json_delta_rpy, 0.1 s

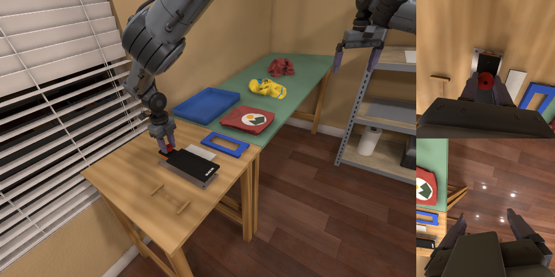R 463 17 298, 0 0 -100, 0 -100 0, 94. L 233 678 85, 0 0 -100, 91 -42 0, 35. Base. Camera -341 304 575, 77 27 -58, 24 -96 -12

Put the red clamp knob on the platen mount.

{"left": {"grip": 0.49}}
